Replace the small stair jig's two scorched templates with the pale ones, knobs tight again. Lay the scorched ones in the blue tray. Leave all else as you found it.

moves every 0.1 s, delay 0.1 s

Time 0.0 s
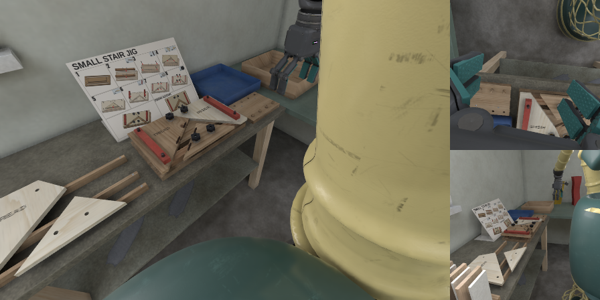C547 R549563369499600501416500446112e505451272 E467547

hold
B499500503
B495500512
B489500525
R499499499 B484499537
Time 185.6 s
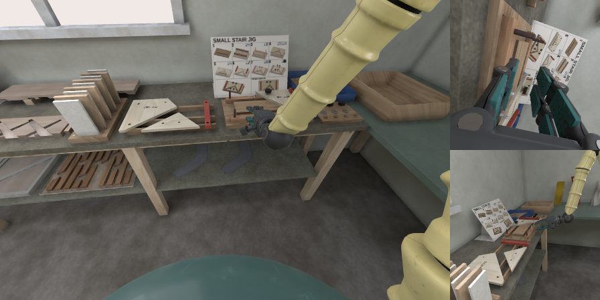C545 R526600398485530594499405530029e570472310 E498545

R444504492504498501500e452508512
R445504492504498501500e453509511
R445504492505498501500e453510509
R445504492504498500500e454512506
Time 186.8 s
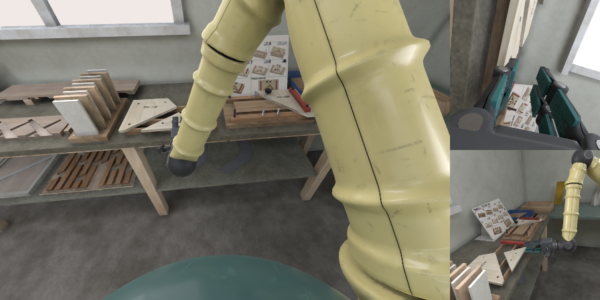C545 R455606388480512597499401512029e522491326 E498545

R446505492504498500500e489538525
R447505493505498501500e490543527
R446504492505498501500e491549528
R446505493505498501500e487550524
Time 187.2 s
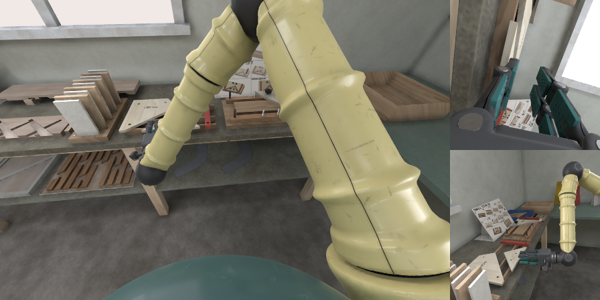C545 R431608385478506597500400506029e518507338 E498545

R446507493504498500500e482548518
R447509492504498500504e480549515
R449511493e480551513
R452513494e482555512
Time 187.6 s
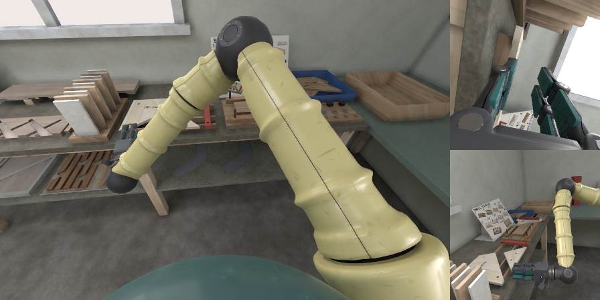C545 R408611382477502597500400502033e510528347 E498545

R459512495502499500500e484549508
R467512496e488544506
R477509497e494534505
R486506498501498500503e496523503
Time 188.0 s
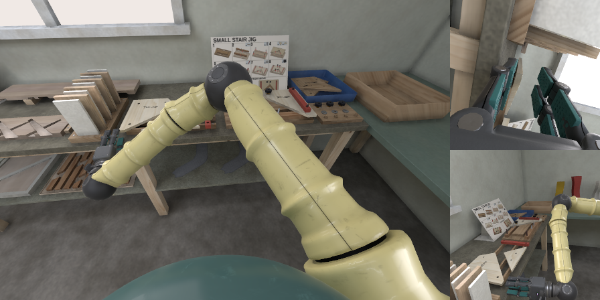C545 R391616381477501597500400501033e503549350 E498545

R493502499e498510501
hold
R500500500500500500495
hold
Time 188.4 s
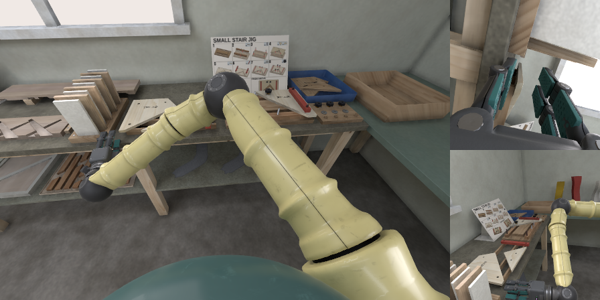C545 R388617380476500597500400500036e502556351 E498545

hold
hold
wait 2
R501501507499500500491
R502501514497500500488
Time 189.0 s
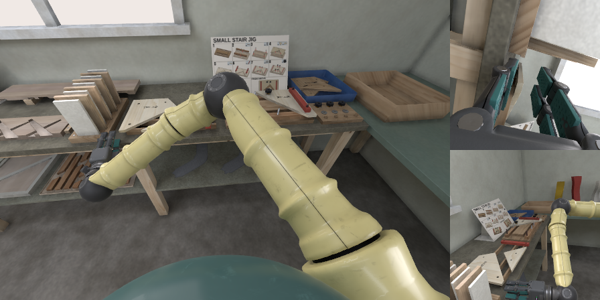C545 R388617381476500597500400500031e502556351 E498545

R501501519
R500500519498499500500
R499501520
R499500521500500500500
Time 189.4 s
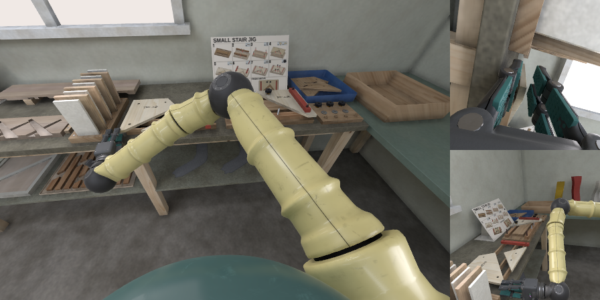C545 R389617389476503597500400503019e505556352 E498545

R499500517
R499499513500500500487
R500499507502500500500
R500500502503500500500
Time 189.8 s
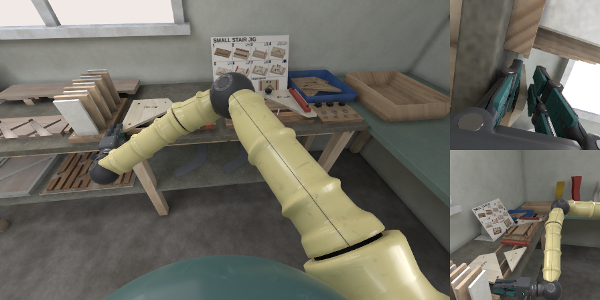C545 R388617396476503597500400503013e506556353 E498545

R500501499502500500500
hold
hold
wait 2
R500491500
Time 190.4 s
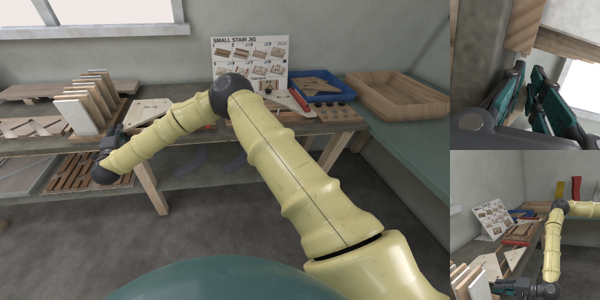C545 R388617396476500597500400500011e505557353 E498545

R502482500
R509474501501500500500
R518472502
R530472503
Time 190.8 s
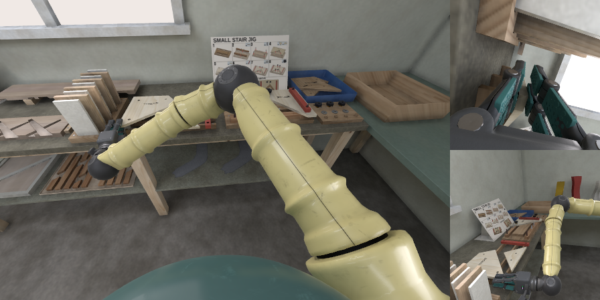C545 R391609396476501597501400501011e508552353 E498545

R541473505
R548478506
R550484506
R552492506
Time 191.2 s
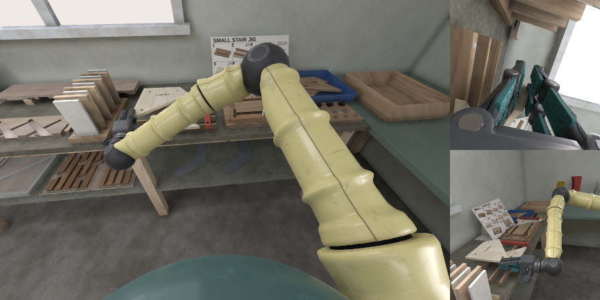C545 R409600398476501597501400501011e524541356 E498545

R554497507
R554500507
R554499507
R554499507502500499500
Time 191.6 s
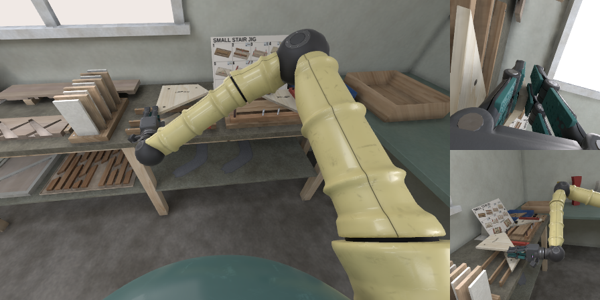C545 R432598400475501597501400501011e545535357 E498545

R555500507e548495498
R555500506502501499500
R554500506
R553499506
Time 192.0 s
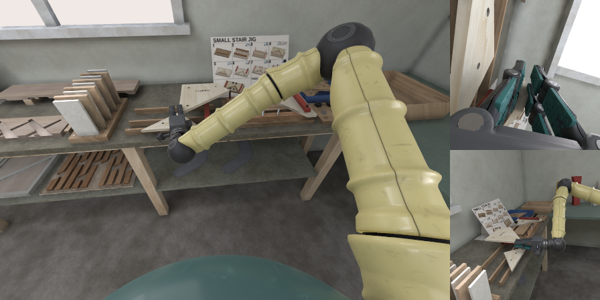C545 R455599402475500597500400500011e567532355 E498545

R554499506502501500500
R554499507
R553500506
R549501505
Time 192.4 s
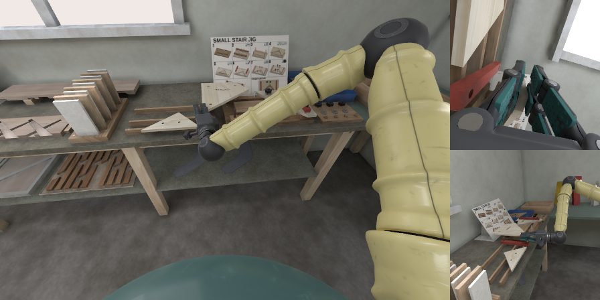C545 R479599405475499597501400499011e588530350 E498545

R544501505
R536504505502500499500
R529506503
R521506502502501499500
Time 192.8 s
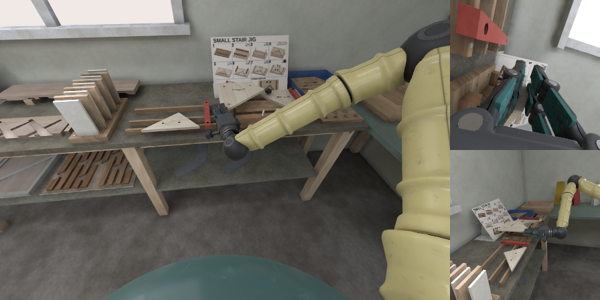C545 R496600407475499597501400499011e606529344 E498545

R514504502
R506501501502501499500
hold
R500499500502500499500
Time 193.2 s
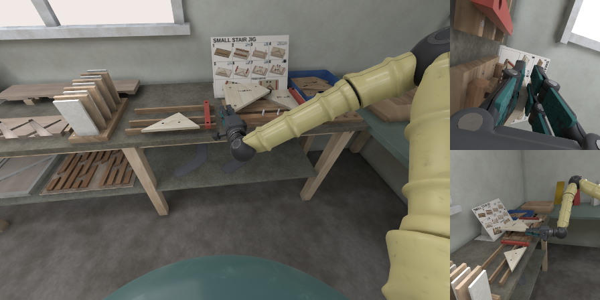C545 R502602407476498597501400498011e611531342 E498545

hold
hold
R499502499
R498505499
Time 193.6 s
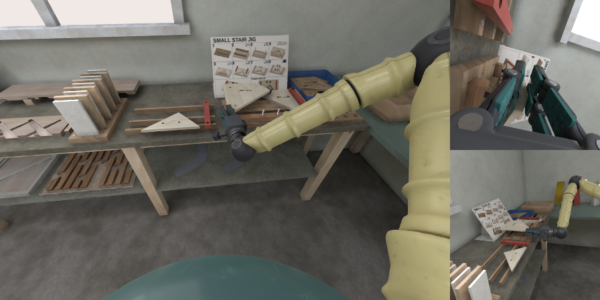C545 R502602407476498597501400498011e611531342 E498545

R499508500
R500509500
R500510499
R499512499501500499500
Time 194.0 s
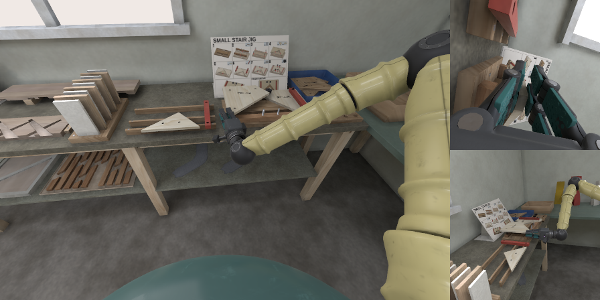C545 R502606407476498597501400498011e610533343 E498545

R500513500
R500513500
R500512499501500499500
R499510500
